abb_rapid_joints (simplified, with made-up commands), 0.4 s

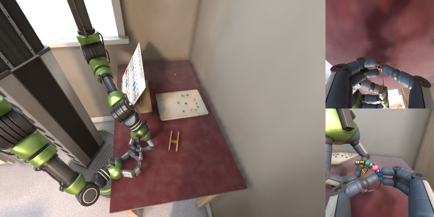R joints 15 0 44 85 -87 -53, 465 -97 64, 80 60 1, 59 -79 16, 5, tips 0 -11 128, 12 11 130, -12 11 131. L joints -39 -4 85 -31 -44 -113, 438 -41 38, 9 -25 -97, 99 13 6, 6, tips 0 13 129, 12 -13 132, -12 -8 130. Torso joints 755. Base. Camera 625 -303 732, -20 61 -77, 94 35 2
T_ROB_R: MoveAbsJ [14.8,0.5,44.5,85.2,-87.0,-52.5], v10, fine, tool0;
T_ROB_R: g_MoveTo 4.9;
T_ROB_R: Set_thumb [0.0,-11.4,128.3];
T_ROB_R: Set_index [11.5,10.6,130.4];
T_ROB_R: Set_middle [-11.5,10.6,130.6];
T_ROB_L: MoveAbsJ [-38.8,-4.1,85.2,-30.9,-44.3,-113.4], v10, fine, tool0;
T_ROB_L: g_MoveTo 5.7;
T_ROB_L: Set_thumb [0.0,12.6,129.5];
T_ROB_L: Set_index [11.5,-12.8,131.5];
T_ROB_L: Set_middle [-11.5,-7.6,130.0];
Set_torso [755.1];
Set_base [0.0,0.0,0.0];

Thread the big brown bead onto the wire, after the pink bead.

T_ROB_R: g_MoveTo 0.0;
T_ROB_R: Set_thumb [0.0,-8.1,126.9];
T_ROB_R: Set_index [11.5,5.3,126.9];
T_ROB_R: Set_middle [-11.5,7.4,129.0];
T_ROB_L: MoveAbsJ [-38.9,-3.8,84.3,-31.3,-43.8,-112.9], v10, fine, tool0;
T_ROB_L: g_MoveTo 2.0;
T_ROB_L: Set_thumb [0.0,10.0,128.3];
T_ROB_L: Set_index [11.5,-9.5,130.1];
T_ROB_L: Set_middle [-11.5,-7.2,129.8];
Set_base [0.0,0.1,0.0];
